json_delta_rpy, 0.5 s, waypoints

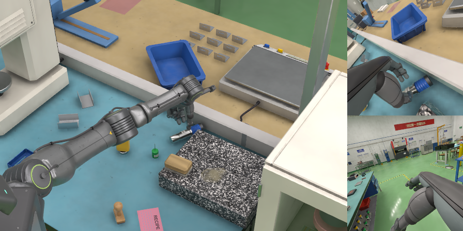R 597 -507 322, 76 11 -64, 25 -96 14, 114, tips 18 -13 147, 25 124 148, 5 125 149, -15 125 145, -33 123 122. L 533 894 63, 10 -18 -98, 48 -85 20, 38, tips 19 -30 147, 28 -86 149, 7 -85 148, -12 -48 77, -25 -47 70. Camera 476 -764 1629, 1 74 -68, 100 -1 -1

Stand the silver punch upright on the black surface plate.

{"right": {"position": {"x": 0.1, "y": 0.2, "z": -0.2}, "rotation": {"roll": 0.1, "pitch": -0.1, "yaw": 0.0}}, "left": {"position": {"x": 3.9, "y": -7.8, "z": -41.0}, "rotation": {"roll": 0.3, "pitch": 0.1, "yaw": -0.2}, "grip": 0.38, "thumb": {"thumb_x": -1.0, "thumb_y": 4.9, "thumb_z": 1.0}, "index": {"index_x": 0.0, "index_y": -0.1, "index_z": 1.3}, "middle": {"middle_x": 0.0, "middle_y": -0.9, "middle_z": 1.1}, "ring": {"ring_x": 0.0, "ring_y": 0.1, "ring_z": 1.2}, "little": {"little_x": 0.0, "little_y": 0.0, "little_z": 1.2}}}
